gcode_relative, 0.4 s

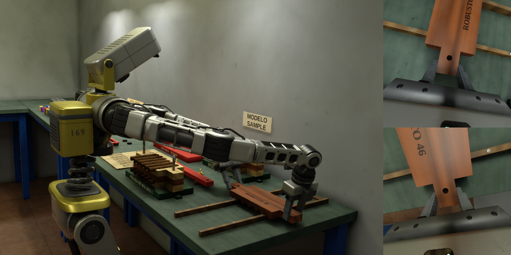R 493 -514 895, 0 21 -98, 100 0 0, 44. L 494 -214 897, 0 -56 -83, -100 0 0, 44. Base. Camera -403 -1316 1400, 52 83 -19, 85 -53 3

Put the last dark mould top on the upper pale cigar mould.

T1 G91 G1 X-6.0 Y22.4 Z41.4 A0.0 B0.0 C0.0 S29.8
T2 G91 G1 X-6.2 Y23.4 Z40.2 A0.0 B0.0 C0.0 S30.5
